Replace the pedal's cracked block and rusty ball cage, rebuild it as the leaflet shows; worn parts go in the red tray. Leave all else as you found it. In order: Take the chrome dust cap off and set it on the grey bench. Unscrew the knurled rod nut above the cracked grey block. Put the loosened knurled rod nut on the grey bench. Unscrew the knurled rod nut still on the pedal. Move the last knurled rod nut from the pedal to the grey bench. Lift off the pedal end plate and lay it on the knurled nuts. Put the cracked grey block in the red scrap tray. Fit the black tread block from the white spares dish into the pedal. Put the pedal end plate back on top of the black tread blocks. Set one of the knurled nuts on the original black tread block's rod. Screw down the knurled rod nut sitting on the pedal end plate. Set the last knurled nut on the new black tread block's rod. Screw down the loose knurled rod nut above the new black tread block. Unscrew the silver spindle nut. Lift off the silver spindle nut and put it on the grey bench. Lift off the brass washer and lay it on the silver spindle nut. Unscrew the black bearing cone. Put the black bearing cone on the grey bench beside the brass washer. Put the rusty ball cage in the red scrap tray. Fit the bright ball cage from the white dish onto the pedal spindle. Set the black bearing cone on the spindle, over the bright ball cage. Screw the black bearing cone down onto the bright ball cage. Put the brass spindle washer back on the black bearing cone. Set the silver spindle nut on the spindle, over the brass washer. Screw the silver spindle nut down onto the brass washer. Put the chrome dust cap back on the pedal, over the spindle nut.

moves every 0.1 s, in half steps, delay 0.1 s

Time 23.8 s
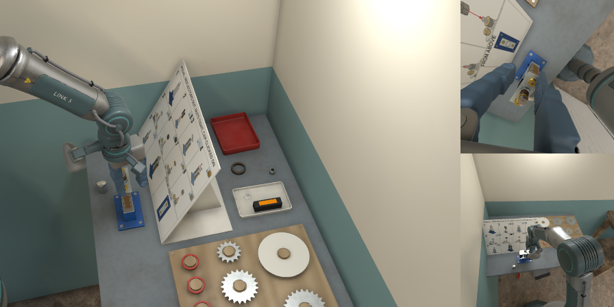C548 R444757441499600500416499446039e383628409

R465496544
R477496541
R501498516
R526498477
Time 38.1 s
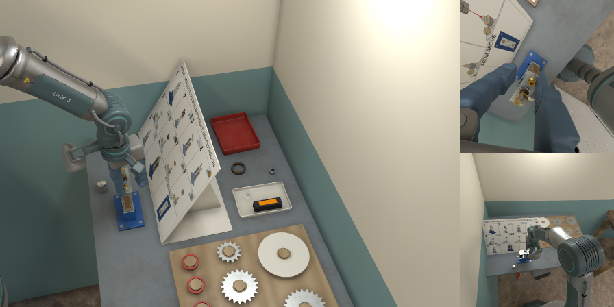C548 R442757444500600500416500446038e382628409

R488498514
hold
hold
R498494492496508507495
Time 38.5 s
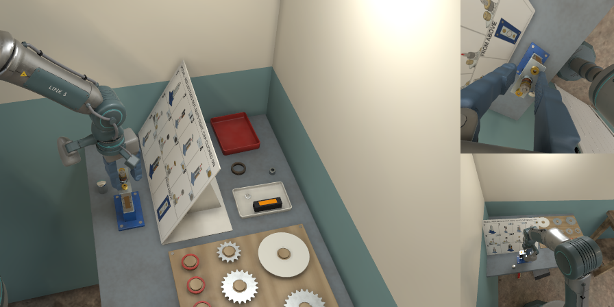C548 R440757447500600500416500446038e381628411

R498492488492518515481
R502494485489526520500
R504496484489530524500
R501498483489528526500
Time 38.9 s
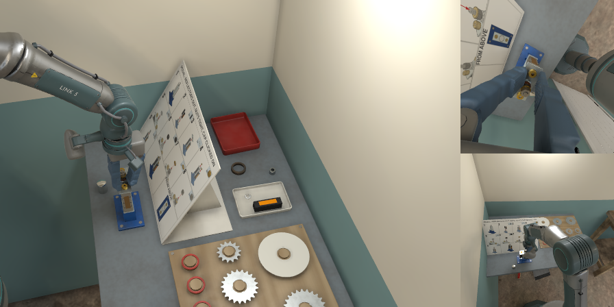C548 R441756445489599495410488458019e384630412

R502496485492524521500
R500496487493520519500
R500496492496516514500
R502496501499510509500
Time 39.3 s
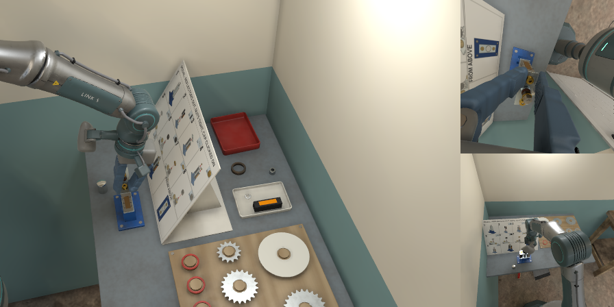C548 R441756443472596493408471476019e393636413

R503492510
R505496509
R503500503
R501504496
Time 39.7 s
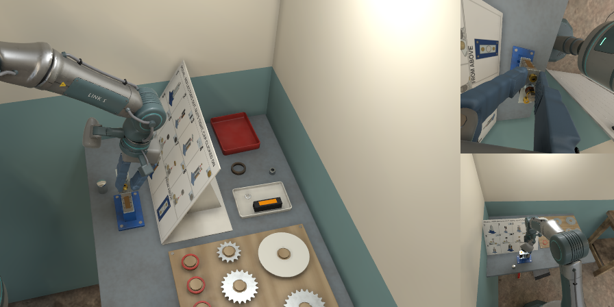C548 R442755444470595493408469477019e394637414

R501508491
R501510491
R500510492
R498508494
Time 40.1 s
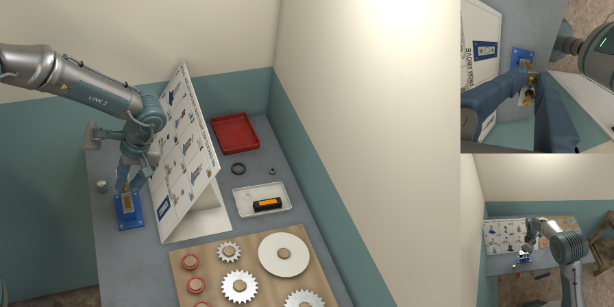C548 R442757443470595493408469477019e395638414

R498508494
hold
R499502496500500500490
hold
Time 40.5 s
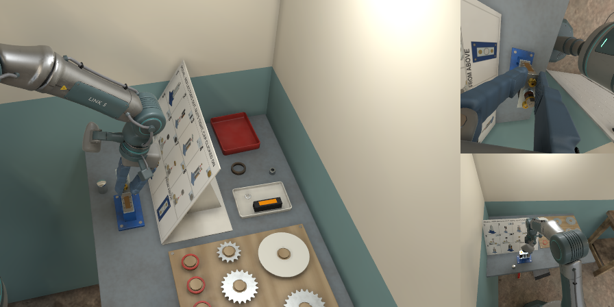C548 R442757443470595493408469477019e395638414

hold
hold
R499502496
R499502496499500498500
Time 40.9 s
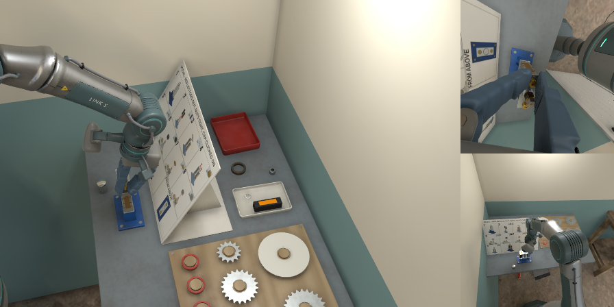C548 R442757443469595493408469477012e395638414

hold
hold
R499500496
R499498496
hold
R499496496
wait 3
R499494496
R499492496
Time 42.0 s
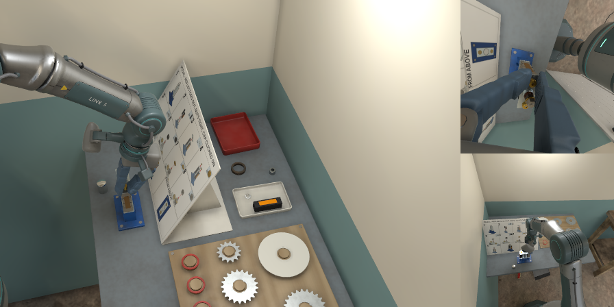C548 R442757443470595493408469477012e395638413

R499488496
R499480496
R500472494
R504476474
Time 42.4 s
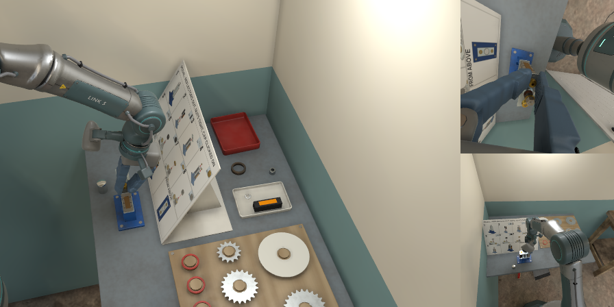C548 R442756443470595493408469477012e394637413

R510492451
R516524430500498500500
R520554421
R518574417498498501500
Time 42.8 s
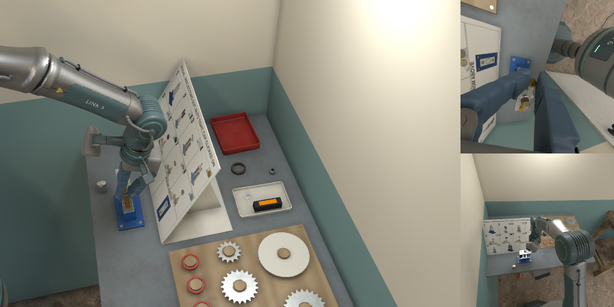C548 R445755434470595493408469477012e394636409

R519578419
R516578424499496498500
R516578428
R512574438
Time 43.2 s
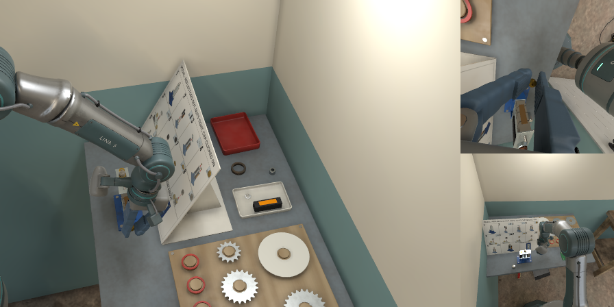C548 R449771418469595493408469476012e404643404

R511566448
R507552462499498498500
R505542475
R500530487
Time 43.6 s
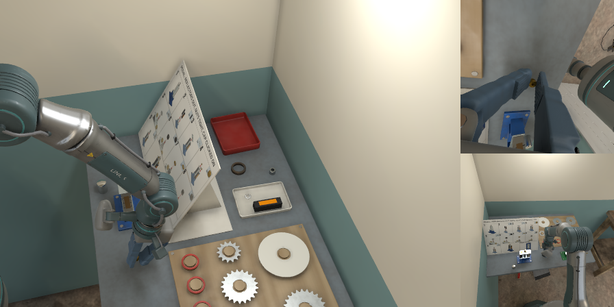C548 R452785407470595492408469475012e412651400

R498522494
R498512499500500500500
R498508499500500500510
R500502500500500500506
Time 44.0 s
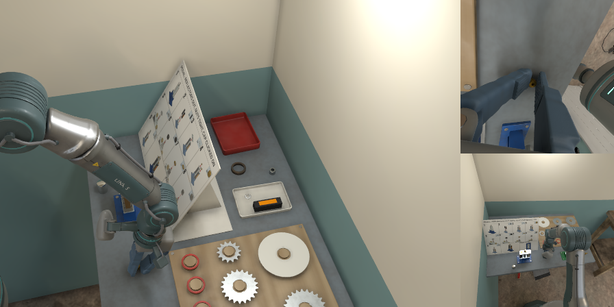C548 R452791406470595492408469474012e415654399

hold
hold
R498500499
R496488499
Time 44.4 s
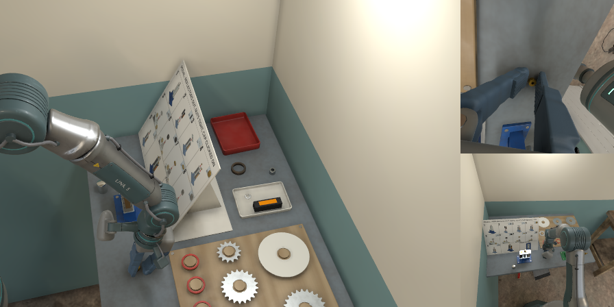C548 R453791406470595492408469474017e415654399

R495480497
R496480499
hold
R498496499
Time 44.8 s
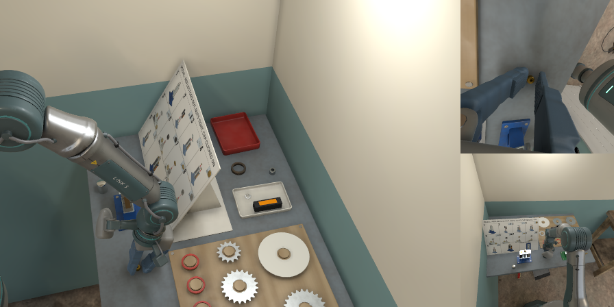C548 R452788406470595492408469474018e414652399

hold
R498492499500500500520
R497466503
R495436512501502498500
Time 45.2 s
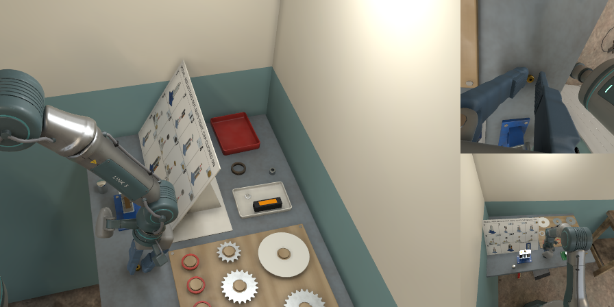C548 R452786406470595492408469474030e413651399

R492414528503504495500
R488406541502506493500
R484408555501508491500
R482412564501510491500
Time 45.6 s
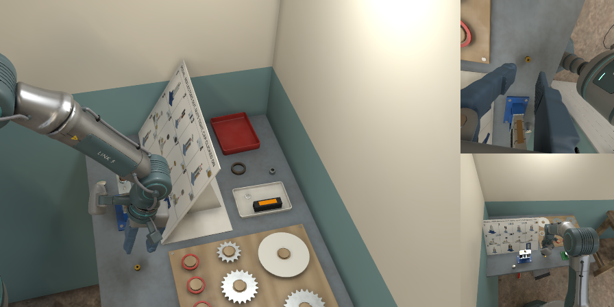C548 R450770412474596494407473477038e404642400

R480420571503512491500
R478426578503512489500
R475432583502512487500
R476436587502514487500
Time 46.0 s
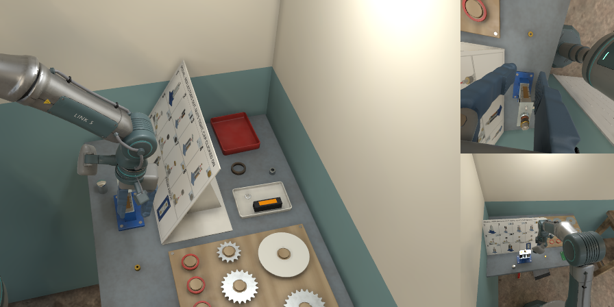C548 R446753430483598497403482485038e388630405

R476446591504514486500
R474456594504514486500
R471472597502514485500
R473490594502514485500
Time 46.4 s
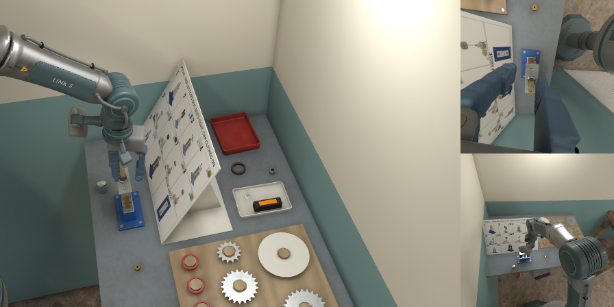C548 R441745447491600499401491494038e380627408

R477516580503512489500
R484536557501508491500
R490546530503504495500
R493542512503502497500
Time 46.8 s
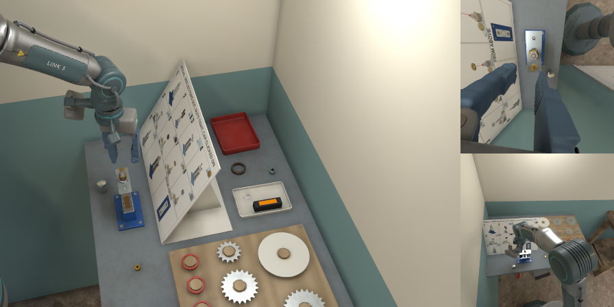C548 R437749462500600499400500502038e377627416

R498536501
R501528498
R499516498500500500500
hold
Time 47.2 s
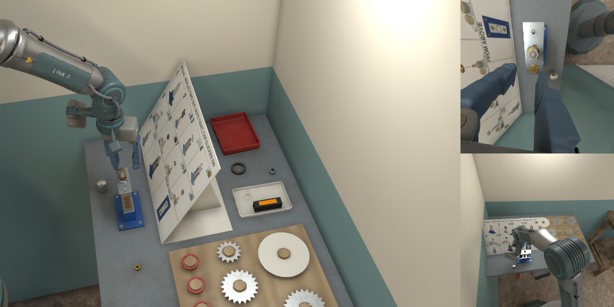C548 R438757463500600500400500502038e380630419

R498496499
hold
hold
R508498498
R515496493
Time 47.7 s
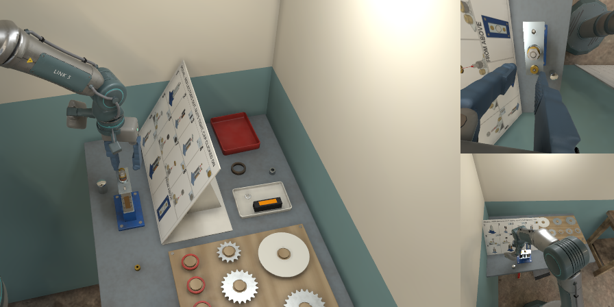C548 R438757463500600500400500502038e380630419

R510496465
R505496440
R499496444
R493496477
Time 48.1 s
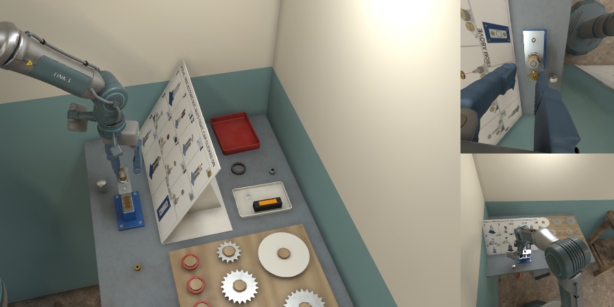C548 R438757456499600501400499502038e381629415

R494498527
R495498558
R504498547
R512496511
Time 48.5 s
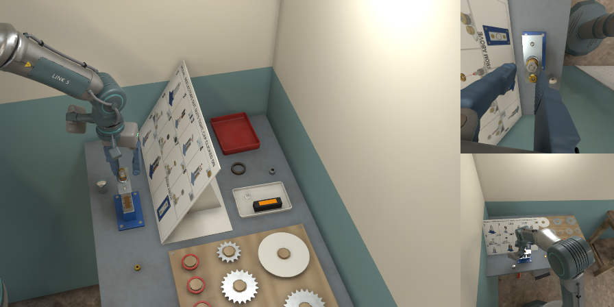C548 R438757462500600500400500502038e381631419

R510496464
R506496438
R500496446
R493496477
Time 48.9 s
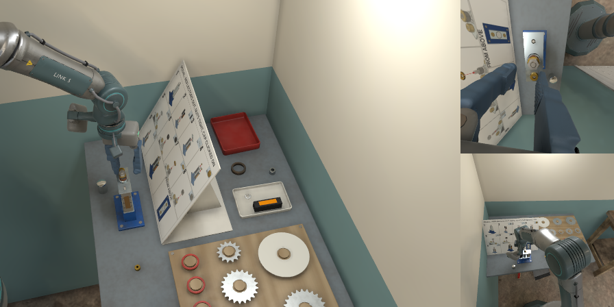C548 R438757458500600500400500502038e381630416

R493498525
R496498556
R504498547
R512496511
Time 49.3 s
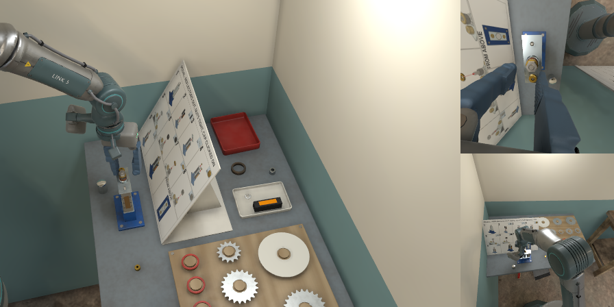C548 R438757461500600500400500502038e381630418

R510496464
R506496438
R499496444
R493496477
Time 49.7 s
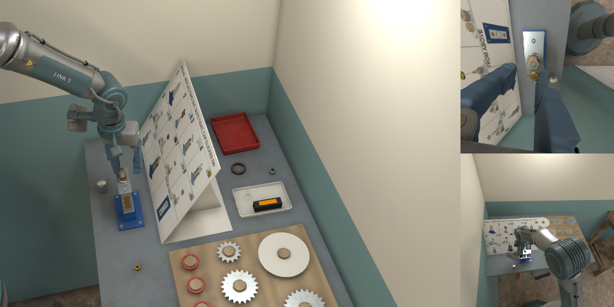C548 R438757458499600500400499502038e381630417

R493496525
R496496556
R503498545
R512498511
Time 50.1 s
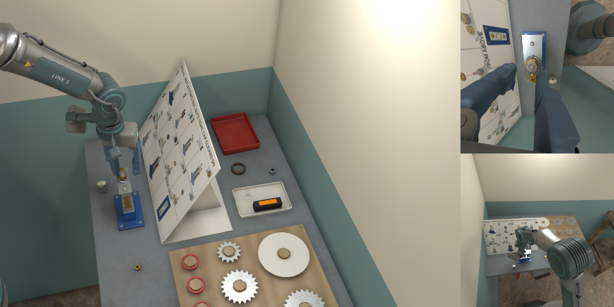C548 R438757462500600500400500502038e381631419

R510496464
R506496438
R499496444
R493496477
